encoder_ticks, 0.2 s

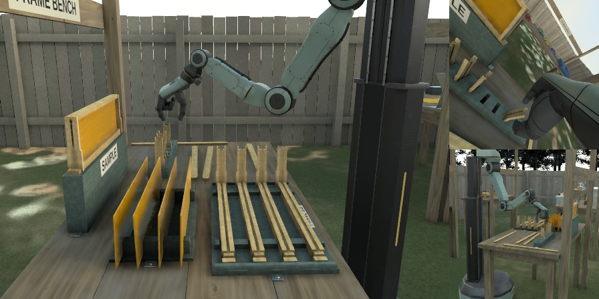R joints 39 24 96 4 -82 -28, 589 -390 168, -7 -23 -97, 97 -25 -1, 30, tips 20 22 148, 19 90 150, 8 53 90, -13 48 80. Torso joints 704. Base. Camera 851 1151 440, -29 -92 -26, -95 30 0
2491,2323,3144,2094,1117,1727,30,20,22,148,19,90,150,8,53,90,-13,48,80,704,0,0,2048

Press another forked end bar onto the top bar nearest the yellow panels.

2508,2364,3073,2098,1155,1719,30,19,22,148,19,90,150,8,53,89,-13,48,79,704,0,0,2048
